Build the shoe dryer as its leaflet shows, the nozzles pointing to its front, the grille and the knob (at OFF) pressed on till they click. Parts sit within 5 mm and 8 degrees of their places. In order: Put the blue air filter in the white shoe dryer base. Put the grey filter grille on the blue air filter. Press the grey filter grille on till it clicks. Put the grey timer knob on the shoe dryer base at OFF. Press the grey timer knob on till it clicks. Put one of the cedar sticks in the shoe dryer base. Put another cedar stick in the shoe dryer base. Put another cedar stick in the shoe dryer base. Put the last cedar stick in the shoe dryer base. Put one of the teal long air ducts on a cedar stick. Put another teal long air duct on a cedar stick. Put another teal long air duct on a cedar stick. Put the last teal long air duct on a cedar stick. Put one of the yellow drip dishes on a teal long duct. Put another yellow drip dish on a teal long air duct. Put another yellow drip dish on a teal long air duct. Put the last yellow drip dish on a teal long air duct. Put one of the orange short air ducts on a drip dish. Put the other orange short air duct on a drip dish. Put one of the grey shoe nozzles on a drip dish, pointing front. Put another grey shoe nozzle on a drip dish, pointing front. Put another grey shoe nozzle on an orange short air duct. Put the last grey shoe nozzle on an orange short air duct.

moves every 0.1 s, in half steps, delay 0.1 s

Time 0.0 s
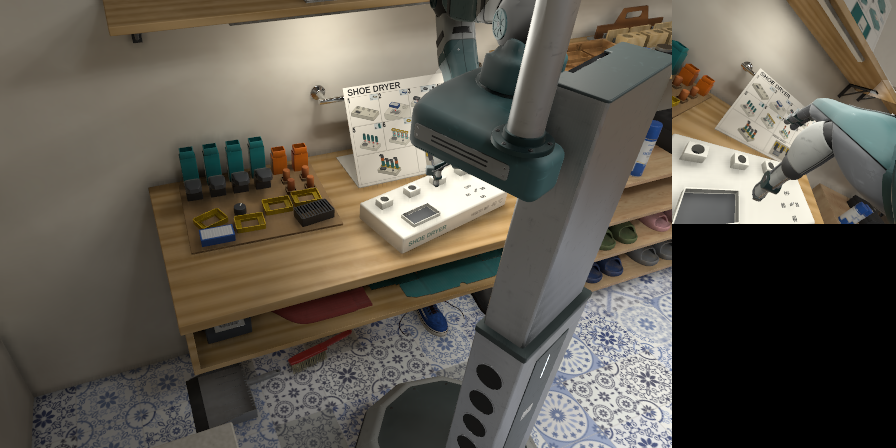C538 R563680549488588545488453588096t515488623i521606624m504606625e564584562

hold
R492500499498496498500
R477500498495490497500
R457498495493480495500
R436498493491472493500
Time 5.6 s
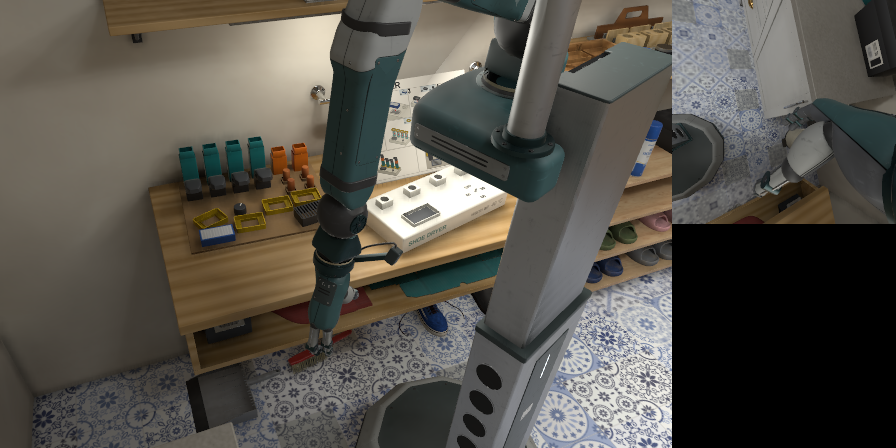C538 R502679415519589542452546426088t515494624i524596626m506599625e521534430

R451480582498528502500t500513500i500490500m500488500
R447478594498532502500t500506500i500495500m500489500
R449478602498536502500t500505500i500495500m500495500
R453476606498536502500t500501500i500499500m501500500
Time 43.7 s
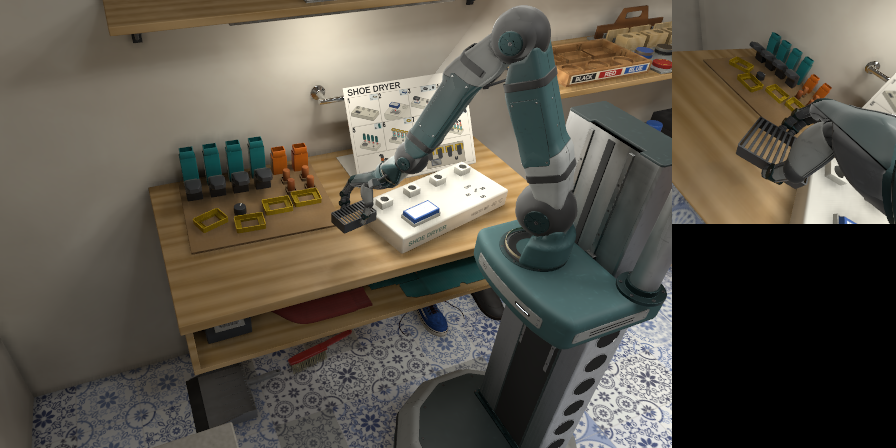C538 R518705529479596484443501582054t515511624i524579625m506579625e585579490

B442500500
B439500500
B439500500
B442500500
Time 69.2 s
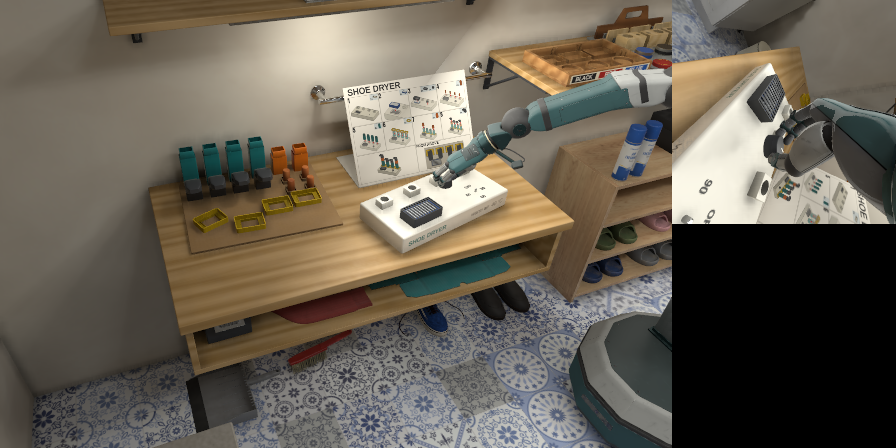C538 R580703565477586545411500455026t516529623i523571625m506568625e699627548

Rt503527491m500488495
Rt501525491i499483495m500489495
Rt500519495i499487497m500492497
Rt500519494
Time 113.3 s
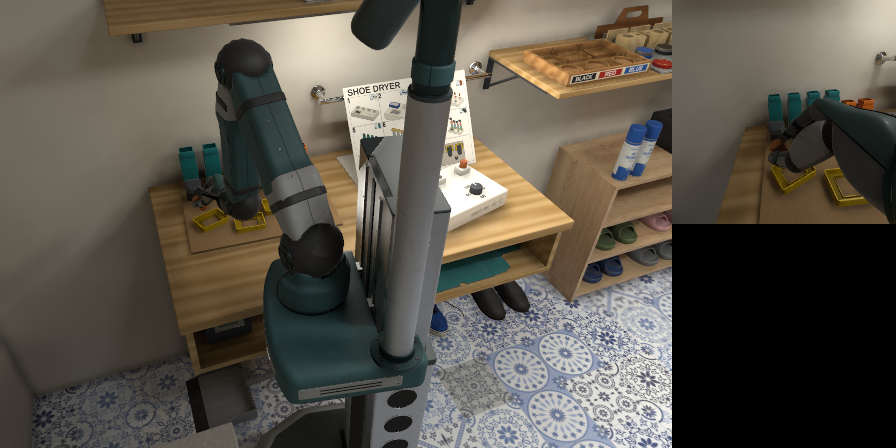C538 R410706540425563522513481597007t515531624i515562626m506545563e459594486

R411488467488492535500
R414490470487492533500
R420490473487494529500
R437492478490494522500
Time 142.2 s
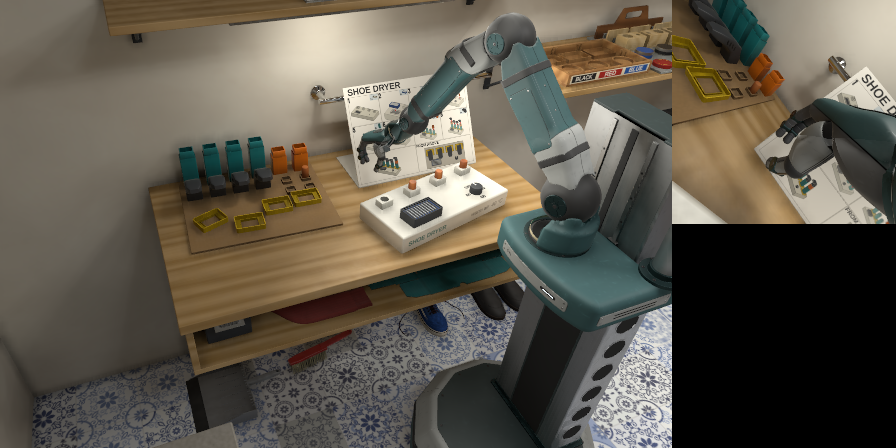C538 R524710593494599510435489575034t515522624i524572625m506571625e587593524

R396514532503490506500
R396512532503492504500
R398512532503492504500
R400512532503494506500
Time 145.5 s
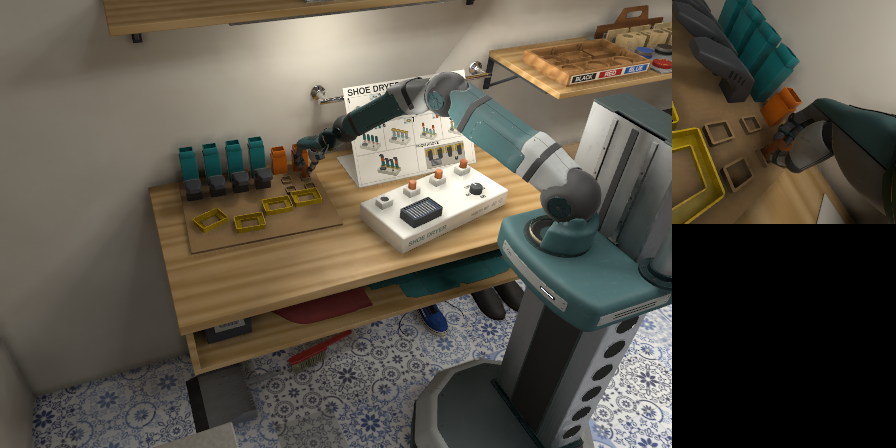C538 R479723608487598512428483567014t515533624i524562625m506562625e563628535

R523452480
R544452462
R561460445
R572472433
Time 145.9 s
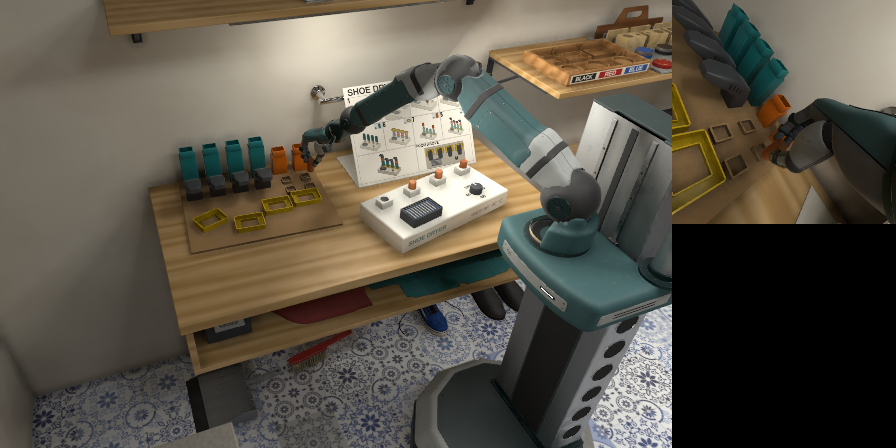C538 R487713601487598512428482567014t515533624i524562625m506562625e569613530

R577480428
R579482427
R581482427
R581482429
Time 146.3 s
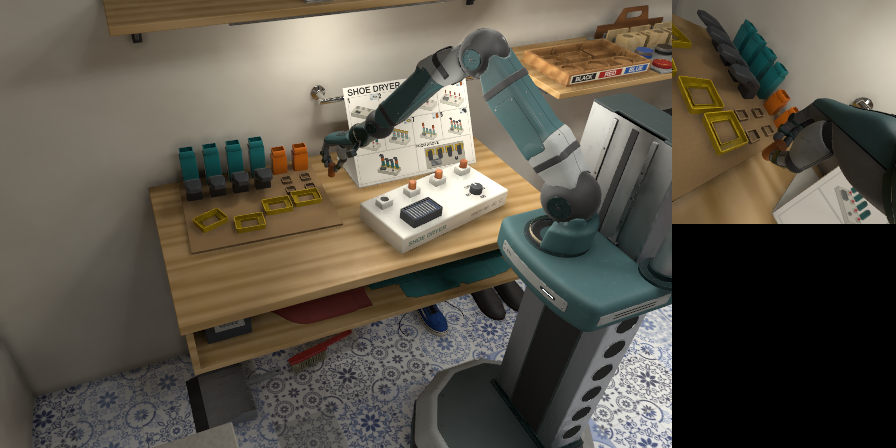C538 R502709588487598513428482567014t515533624i524562625m506562625e576601524

R579482429
R579482427
R579482427
R577482430
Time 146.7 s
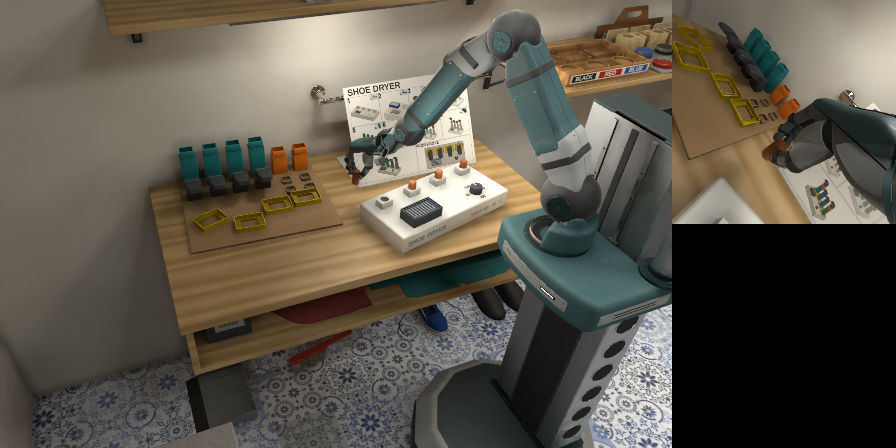C538 R519705572487598513428482567014t515533624i524562625m506562625e586589515

R573484432
R568488437
R547504457
R524520477
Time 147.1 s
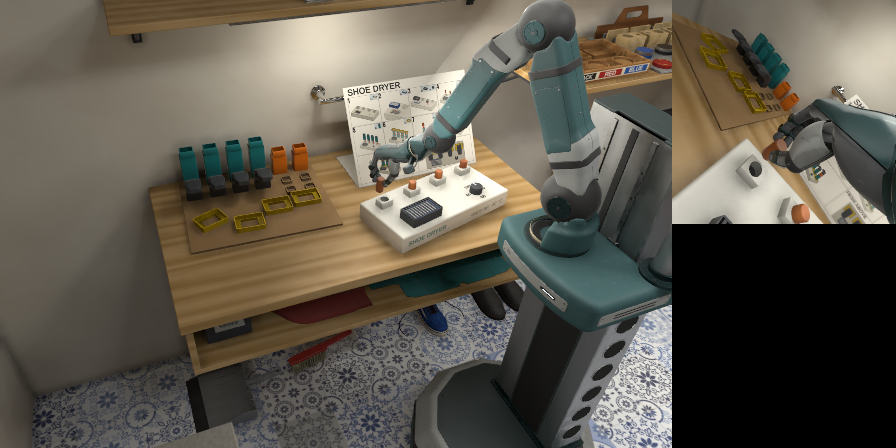C538 R535702558487598513428482567014t515533624i524562625m506562625e597580504

R507518493
R502508498
hold
hold
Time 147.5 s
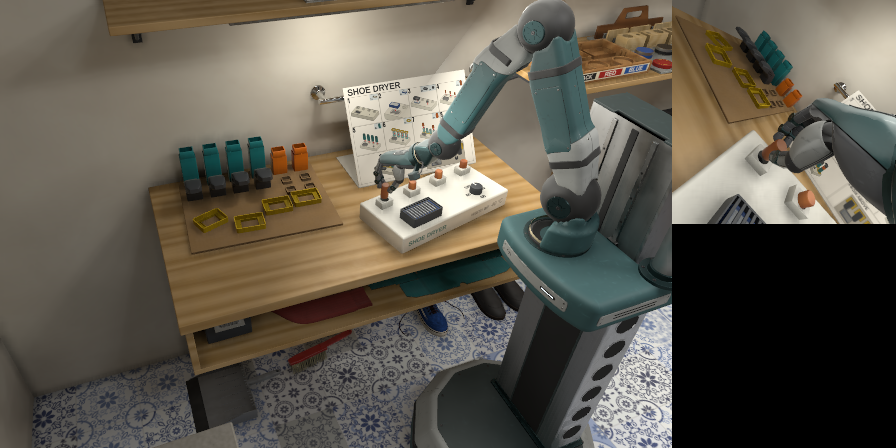C538 R536705557487598512428482567014t515533624i524562625m506562625e596580505

R498500502498502498500
R498500502496502499500
R500500500493504497500
R500502500493504497500
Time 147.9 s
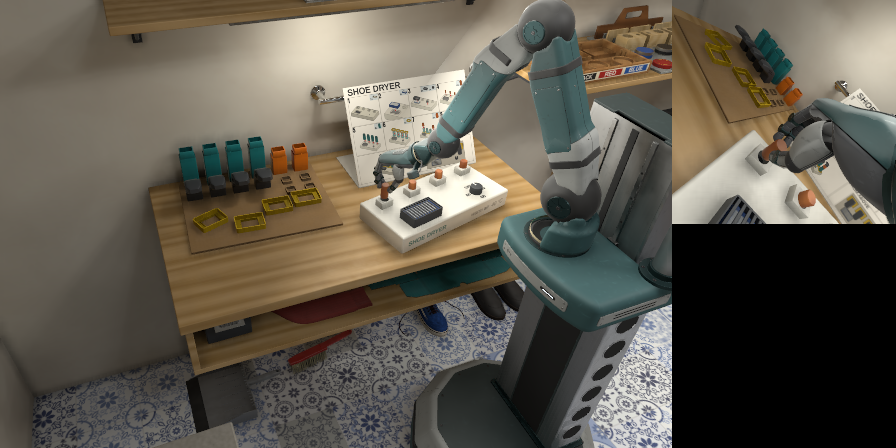C538 R536705557489599509429485569014t515533624i524562625m506562625e596580505

R500502500493502497500
R498502500495502497500
hold
R500500500
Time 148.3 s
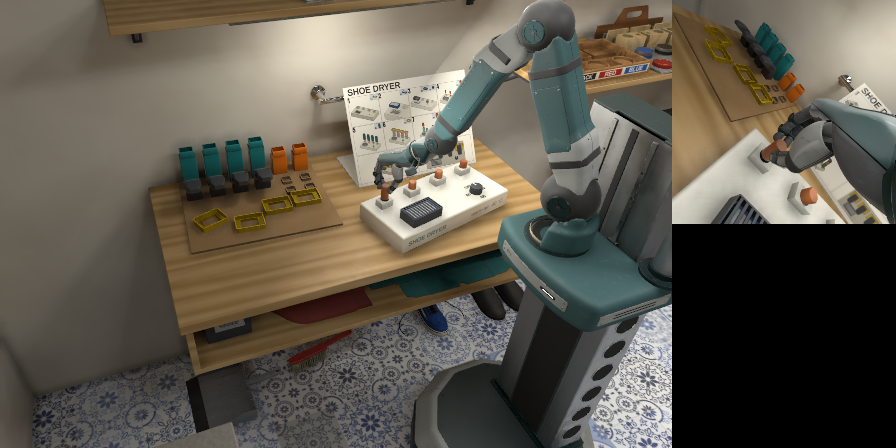C538 R536705557490599506430489570014t515533624i524562625m506562625e596580505

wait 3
R500502500
R502504500
R500506500
R500506500
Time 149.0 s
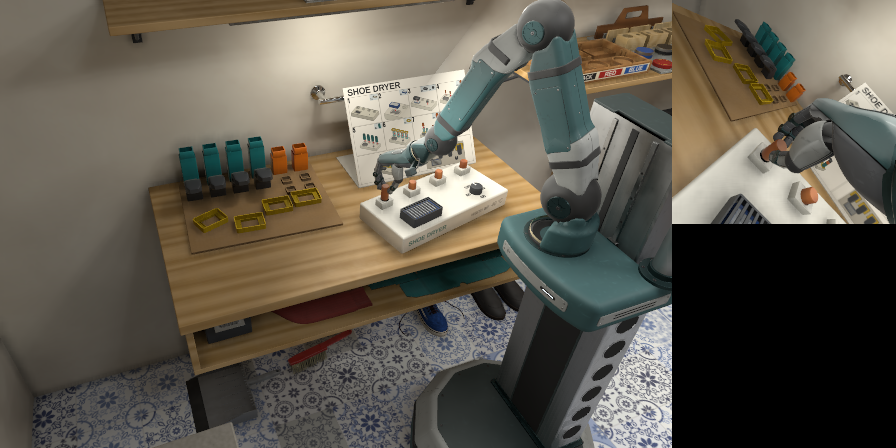C538 R536706557491599506430489570014t515533624i524562625m506562625e596581505

R500508500
hold
hold
hold
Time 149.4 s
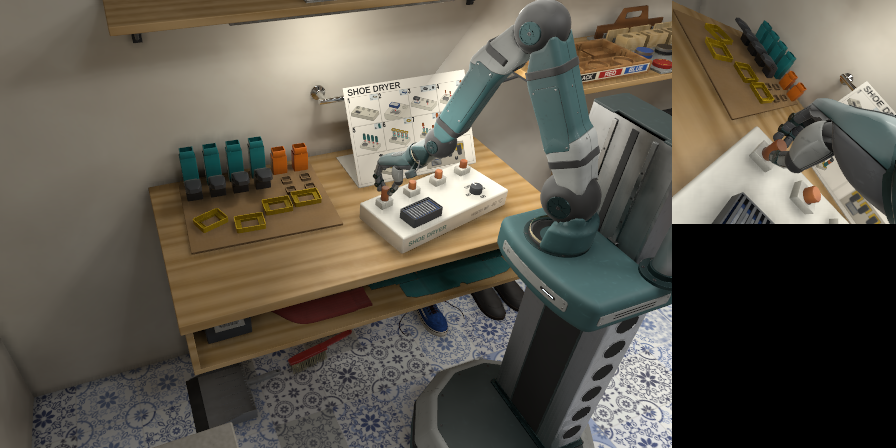C538 R536707557491599506430489570014t515533624i524562625m506562625e595581506

R500508500
R500518500
R500522500
R500518500
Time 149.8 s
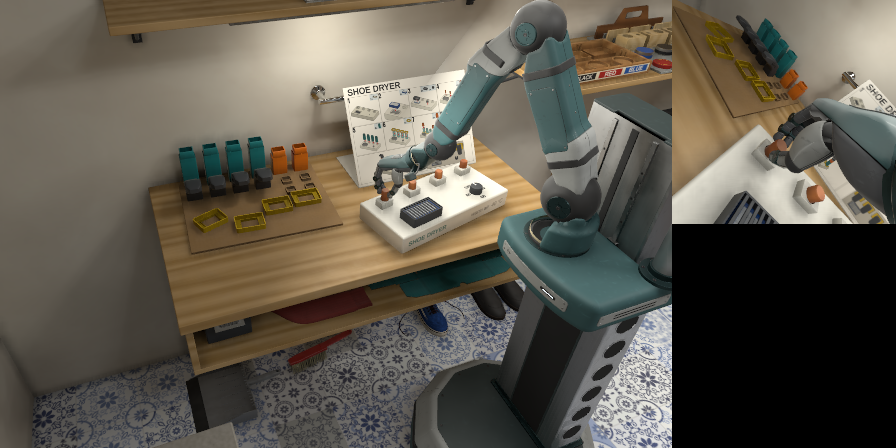C538 R536709557491599506430489570014t515533624i524562625m506562625e594582507

R500510500
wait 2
Rt501511497i499495498m500496499
Rt500504499i500498499m500499499
Rt500499500i500501500m500501500
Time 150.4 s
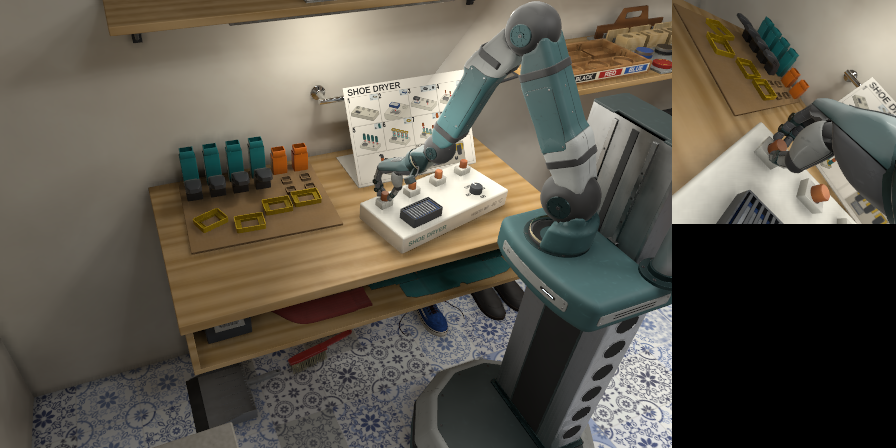C538 R536711557491599506430489570015t515533624i524562625m506562625e592583509

Rt500497500i500503500m500503500
Rt500495500i500505500m500505500
Rt500493500i500507500m500507500
Ri500505500m500504500
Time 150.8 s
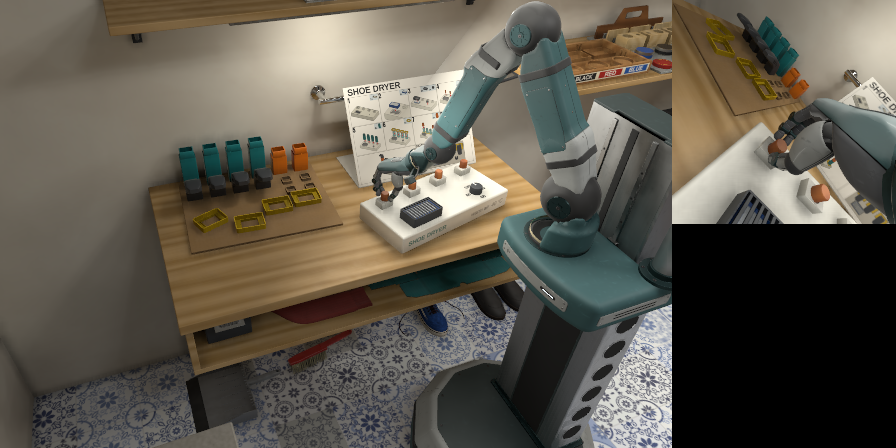C538 R536711557491599506430489570023t515529624i524566625m506567625e592583509

Rt500497500i500502500
R500498500
R500482500
R500462502t500493500i500506500m500506500
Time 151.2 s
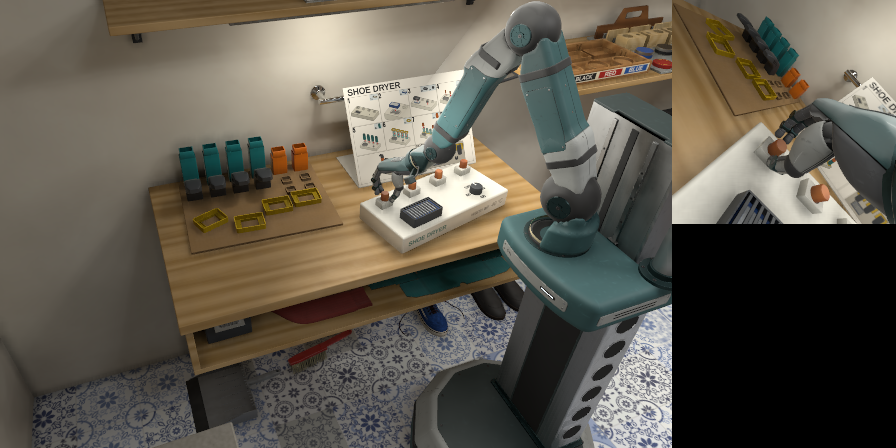C538 R536710557491599506430489570030t515524624i524570625m506570625e593583508

R501446516500504500500t500491500i500509500m500509500
R503440538500508500500
R506456568500514500500
R508478594500518500500
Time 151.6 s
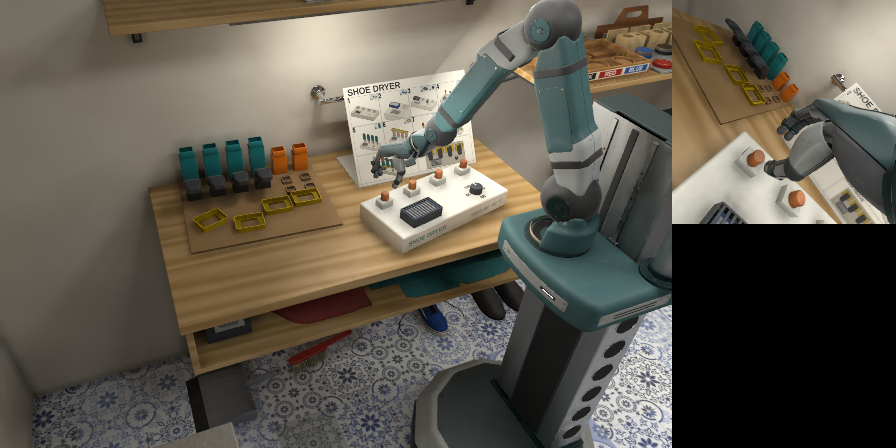C538 R536699565490599507434489574047t515516624i524578625m506578625e599579504

R508490606500520500500
R509492608500520502500
R510490606501518504500
R512490605501518504500
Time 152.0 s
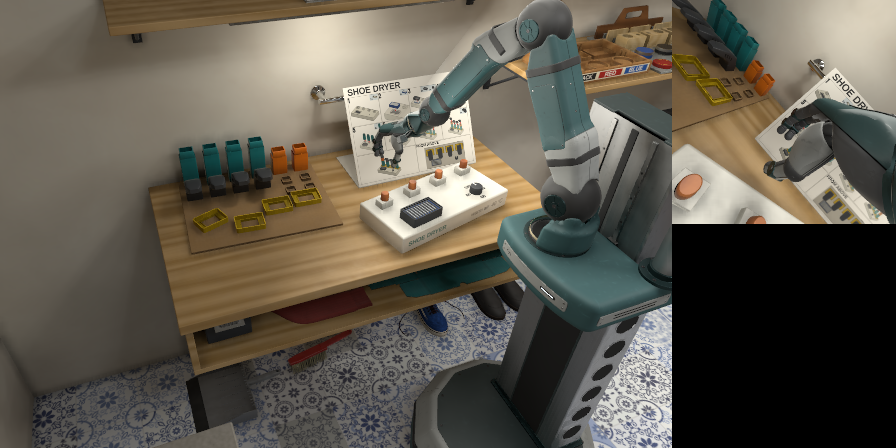C538 R538697587490599507445489583048t515516624i524578625m506579625e597583514

R512490602498518502500
R512492591498516502500
R510494569500512502500
R506496548502508502500
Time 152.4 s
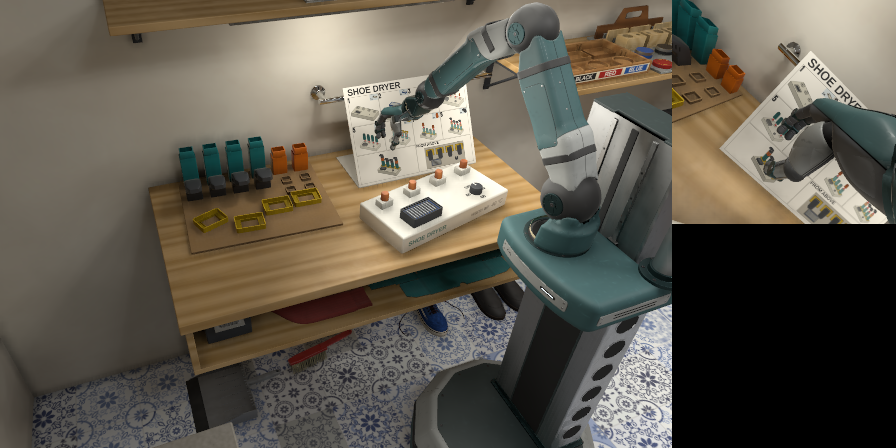C538 R539695605489599506454489588048t515516624i524578625m506579625e596587521

R504496526
hold
hold
R500500498500500500500
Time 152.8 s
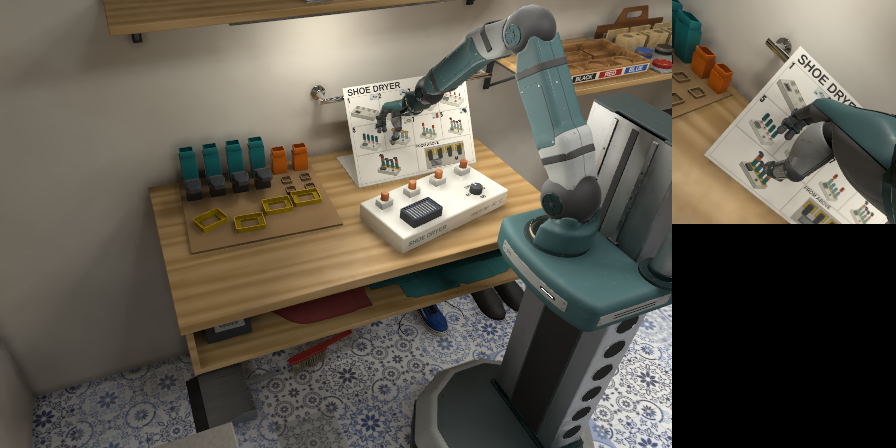C538 R540695609489599507456488589048t515516624i524578625m506579625e596589524

hold
R500500500 B505500500
B513500500
B522500500
B531500500
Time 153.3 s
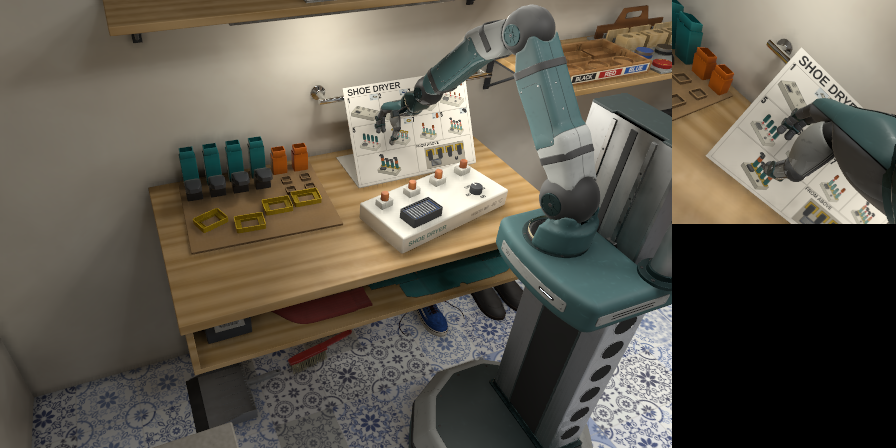C538 R538695609488599507456488589048t515516624i524578625m506579625e594589523

B540500500
B548500500
B554500500
B559500500
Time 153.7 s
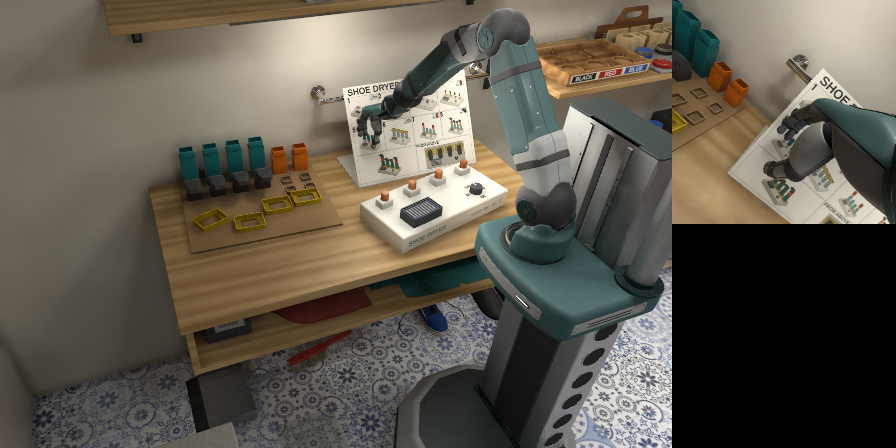C538 R520695601488599507456488589048t515516624i524578625m506579625e573589515

B564500499
B568500499
B569500500
B570500500
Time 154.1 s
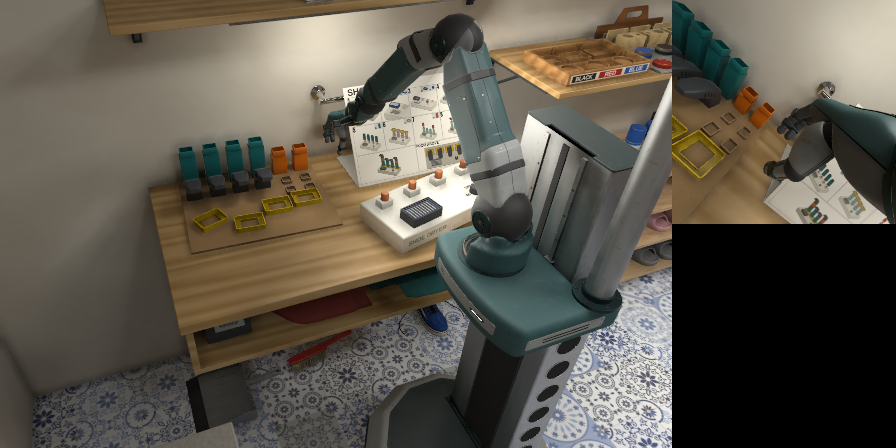C538 R494695591489599507456488589048t515516624i524578625m506579625e547589504

B569500500
B568500500
B565500500
B560500499
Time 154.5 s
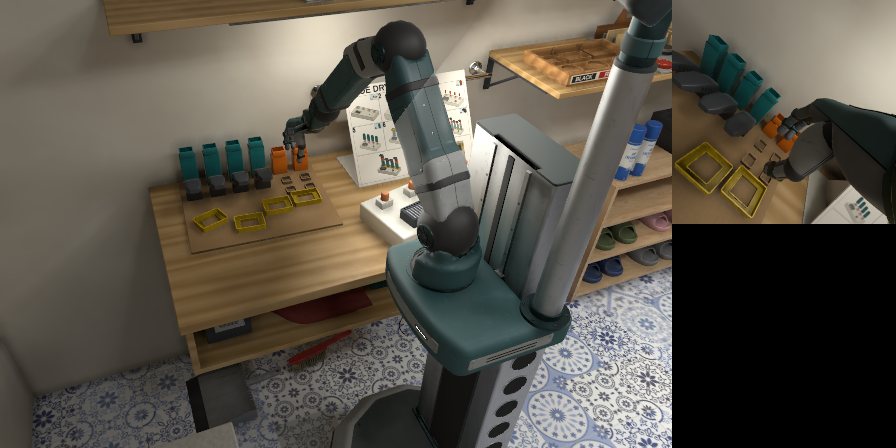C538 R466695580489599507456488589048t515516624i524578625m506579625e519589493

B554500499
B548500500
B541500500
B533500500
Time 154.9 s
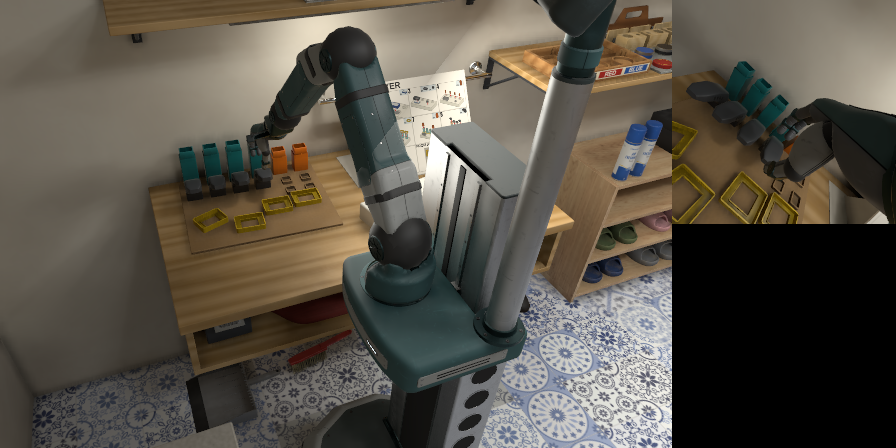C538 R445695572489599507456488589048t515516624i524578625m506579625e500589486

B524500500
B514500500
hold
hold
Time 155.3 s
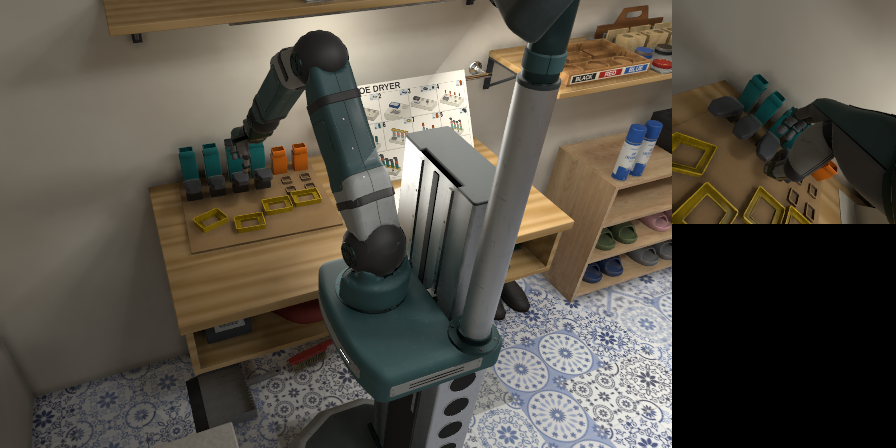C538 R437695569489599507457488589048t515516624i524578625m506579625e493589483

hold
hold
R498500502
R502500522500502500500
